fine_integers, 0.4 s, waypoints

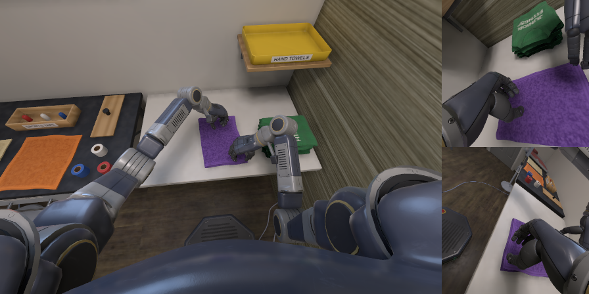R 385 -125 894, -2 1 -100, 14 99 0, 30, tips 15 24 124, 21 69 126, 4 69 125, -13 70 122, -28 72 109. L 569 -47 898, -6 3 -100, -39 92 5, 30, tips 15 -24 124, 21 -70 125, 4 -69 125, -13 -70 121, -28 -72 110. Base. Head -6 60. Camera 100 -7 1511, 49 -5 -87, -11 -99 0
38520,-12524,89376,-2208,-31121,-87,3034,1515,2387,12438,2067,6914,12554,399,6928,12489,-1269,7028,12183,-2800,7195,10902,56914,-4684,89783,6238,-30281,-686,3030,1498,-2413,12436,2104,-6982,12527,397,-6905,12532,-1252,-7024,12135,-2750,-7243,10961,0,0,0,-1060,10477

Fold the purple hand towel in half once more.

46814,-13245,89665,-7009,-30029,-38,3058,1542,2312,12437,2070,6907,12556,397,6920,12492,-1238,7072,12157,-2812,7151,10919,62234,408,89212,12879,-27413,-312,3046,1483,-2422,12437,2108,-7018,12532,395,-6897,12536,-1249,-7031,12132,-2739,-7241,10962,16,10,-2,-1060,10477
